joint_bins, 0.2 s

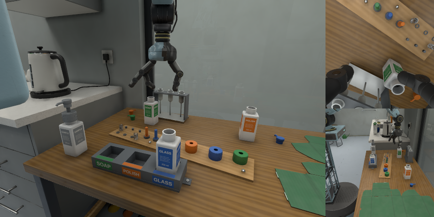R joints 9 48 17 95 -19 40 -94, 771 46 208, 0 1 -100, -37 93 1, 72, tips 0 -57 176, 30 125 157, 0 39 169, -30 124 157. Torso joints 643. Base. Camera 130 -193 339, 89 33 -32, 35 -94 0

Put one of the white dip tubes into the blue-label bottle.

122 141 130 101 125 142 123 94 128 132 126 128 128 128 128 123 126 128 128 128 128 128 128 128
